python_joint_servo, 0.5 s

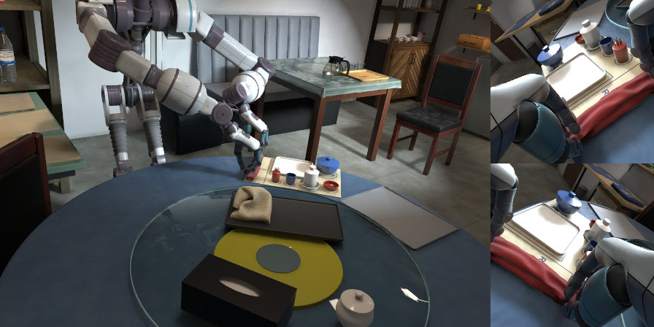R joints 107 9 -116 77 75 -27 27, 750 217 48, -3 2 -100, 58 82 0, 6, tips 21 45 152, 30 72 154, 6 72 154. L joints 47 57 -47 120 19 -93 95, 607 337 47, 2 -3 -100, -71 -71 0, 7, tips 21 -45 153, 29 -72 154, 6 -72 154. Torso joints 483. Base. Camera 2048 -608 794, -76 48 -43, 49 86 9
right.servo_j([1.870, 0.149, -2.016, 1.339, 1.311, -0.477, 0.466])
right.gripper.move(0.006)
right.move_thumb(0.021, 0.045, 0.152)
right.move_index(0.030, 0.072, 0.154)
right.move_middle(0.006, 0.072, 0.154)
left.servo_j([0.825, 0.987, -0.818, 2.101, 0.323, -1.617, 1.651])
left.gripper.move(0.007)
left.move_thumb(0.021, -0.045, 0.153)
left.move_index(0.029, -0.072, 0.154)
left.move_middle(0.006, -0.072, 0.154)
torso.move(0.483)
base.move(0.000, 0.000, 0.000)

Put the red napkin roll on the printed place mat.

right.servo_j([1.872, 0.158, -2.016, 1.352, 1.301, -0.478, 0.475])
right.gripper.move(0.021)
right.move_thumb(0.021, 0.037, 0.153)
right.move_index(0.030, 0.079, 0.155)
right.move_middle(0.006, 0.079, 0.154)
left.servo_j([0.823, 0.986, -0.819, 2.108, 0.320, -1.625, 1.654])
left.gripper.move(0.022)
left.move_thumb(0.021, -0.037, 0.153)
left.move_index(0.030, -0.079, 0.155)
left.move_middle(0.006, -0.079, 0.154)
